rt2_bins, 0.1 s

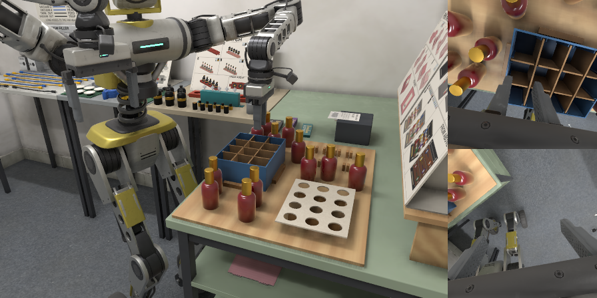R 318 -249 270, 0 0 -100, 0 -100 0, 110. L 360 174 130, 0 0 -100, 38 -93 0, 31. Base. Camera 960 -537 478, -66 62 -42, 69 72 -3

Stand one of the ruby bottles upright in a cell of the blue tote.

0 128 128 128 128 128 128 0 127 144 129 128 127 128 172 128 128 128
